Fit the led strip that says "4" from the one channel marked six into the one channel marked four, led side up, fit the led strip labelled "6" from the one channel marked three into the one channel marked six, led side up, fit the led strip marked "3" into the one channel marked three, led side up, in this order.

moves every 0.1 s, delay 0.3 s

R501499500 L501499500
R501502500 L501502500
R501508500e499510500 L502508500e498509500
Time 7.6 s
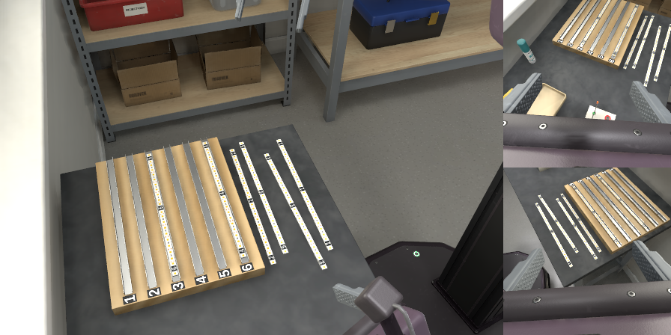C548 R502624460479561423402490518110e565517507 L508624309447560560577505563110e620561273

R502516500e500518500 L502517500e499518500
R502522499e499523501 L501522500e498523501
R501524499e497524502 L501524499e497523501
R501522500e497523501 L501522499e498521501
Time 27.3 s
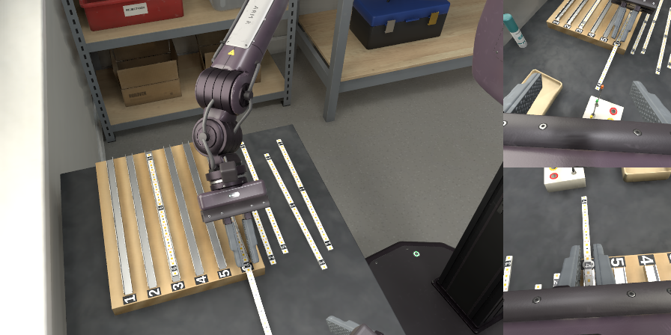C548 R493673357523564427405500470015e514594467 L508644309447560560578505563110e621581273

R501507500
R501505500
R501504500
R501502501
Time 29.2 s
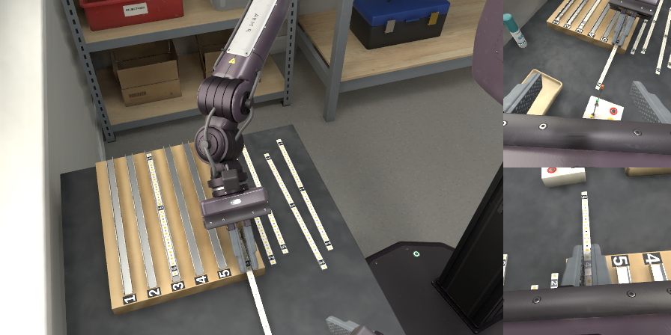C548 R493677356523564427404500470009e514595465 L508644309447560560578505563110e621581273

R500460500
R500455501
R500455503
R492461511499500500500
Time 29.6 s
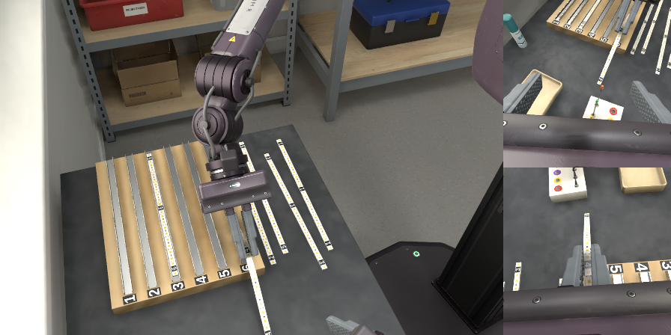C548 R493666356523564427404500470009e514591469 L508644309447560560578505563110e621581273

R482471521
R473485531498499499500
R467497537498499499500
R464503539498500499500
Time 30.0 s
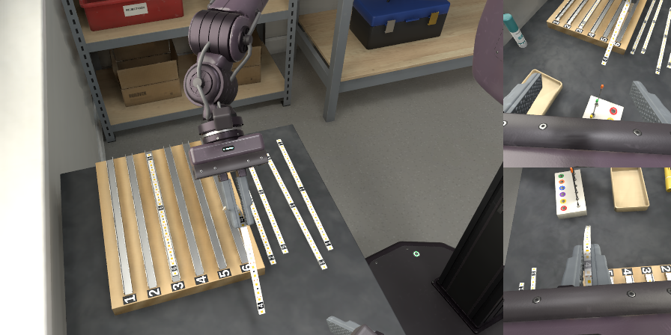C548 R491647359522564427404500471009e514584474 L508644308447560560578505563110e621581273

R465503538498500500500
R470503535498500500500
R474502530
R479502524499500500500
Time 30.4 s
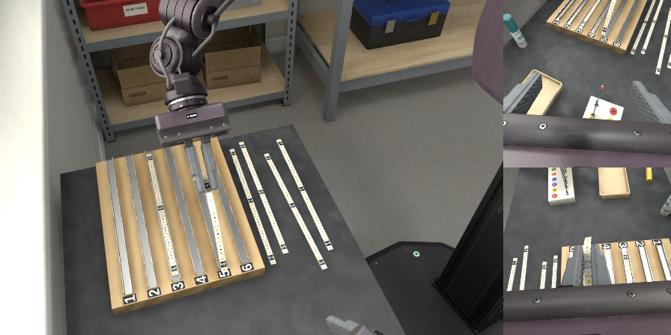C548 R475645375524562425405500470009e516581478 L508644309447560560578505563110e621581273

R484501518
R490501512
R495500507
R499499503
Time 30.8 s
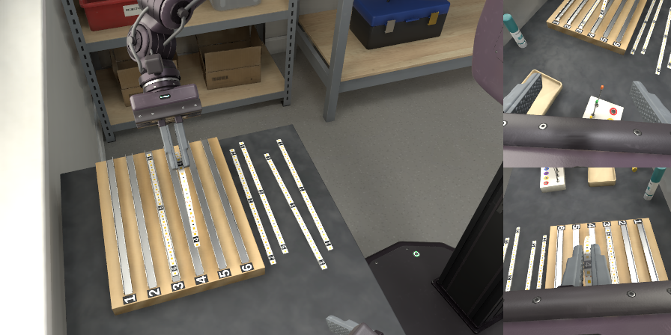C548 R464646387524560423405500470009e516580477 L508644309447560560578505563110e621581273

R501499501
hold
hold
hold
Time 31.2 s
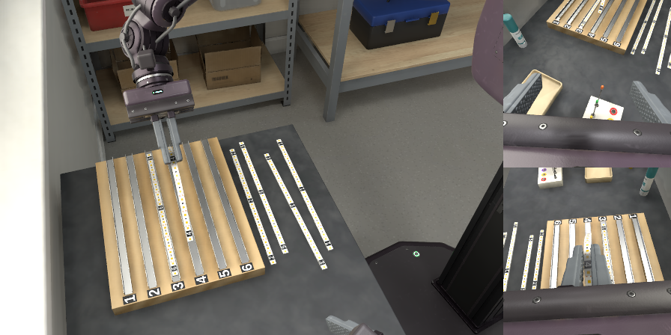C548 R461647390524560424405500470009e515579476 L508644309447560560578505563110e621581273

hold
hold
R502499500
hold
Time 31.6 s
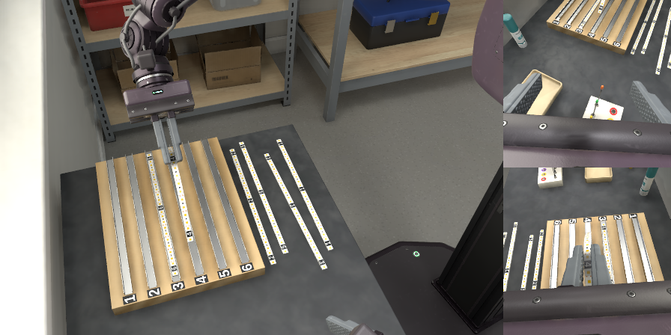C548 R461647390524560424405500470009e515579476 L508644309447560560578505563110e621581273

hold
R502504500500501499500
R501508500500501498500
R501511500
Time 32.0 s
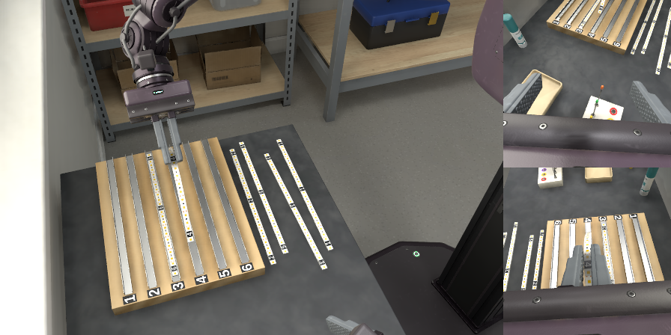C548 R462647390524560424405500470009e515579476 L508644309447560560578505563110e621581273

R501512500500500499500
R501512500
R502512500
R502513500
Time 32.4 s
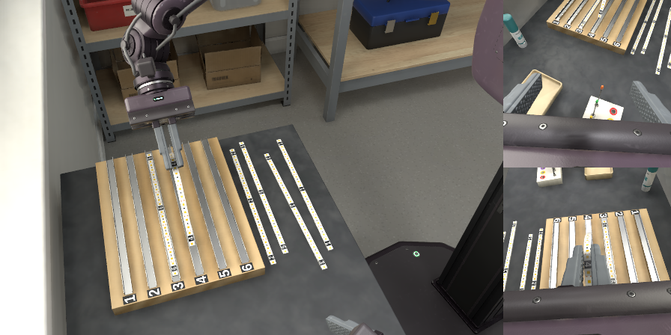C548 R462651390525559423404502471009e515581475 L508644309447560560578505563110e621581273

R501514500
R502518500
R502521501
R502523500
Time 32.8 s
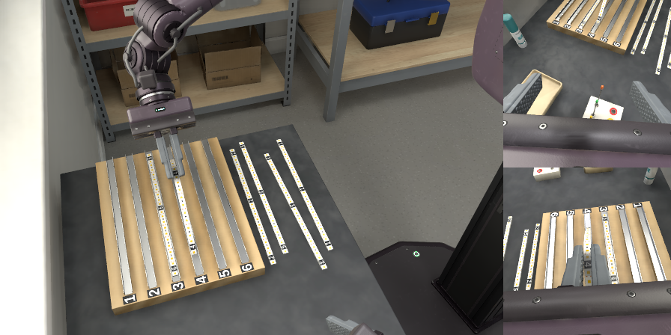C548 R462657389525559423404502471009e514584473 L508644309447560560578505563110e621581273

R501523500
R501522500
R502520500
R501515501
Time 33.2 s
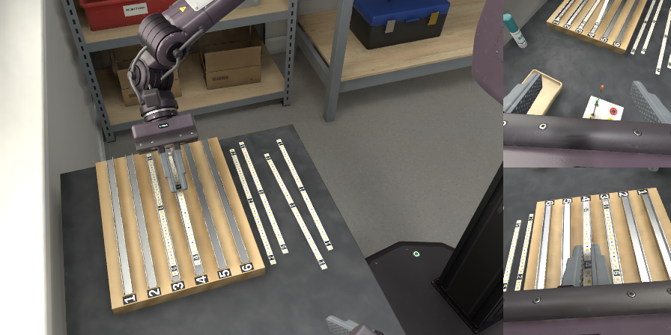C548 R462667389525559423404503471009e514588470 L508644309447560560578505563110e621581273

R501509501
hold
R502500500
hold
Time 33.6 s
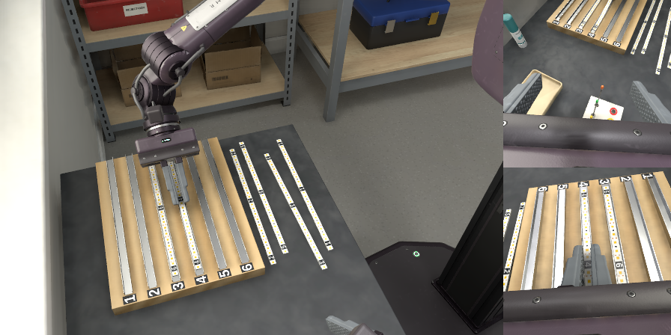C548 R462674389525559423404502471009e513593466 L508644309447560560578505563110e621581273

hold
R502499500500500500510
R502499500500500500506
hold
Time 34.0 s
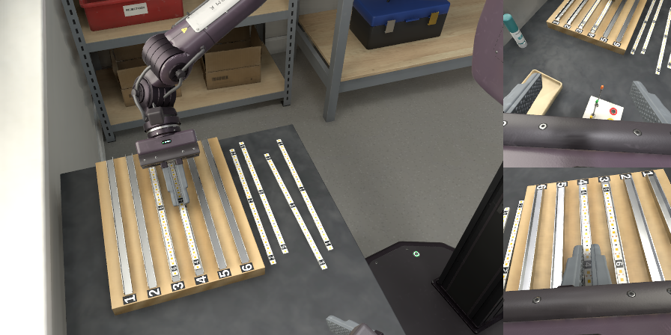C548 R462675390525559423404502471009e513593466 L508644309447560560578505563110e621581273

hold
hold
hold
R502499501
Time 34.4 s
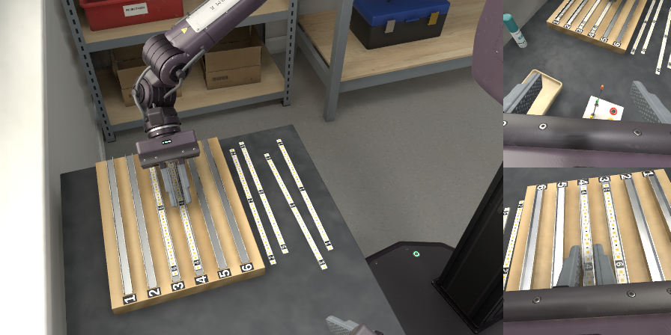C548 R462675389525559423404502471016e513593466 L508644309447560560578505563110e621581273

R505497502
R508496502
R508498503
R508502502500499500500
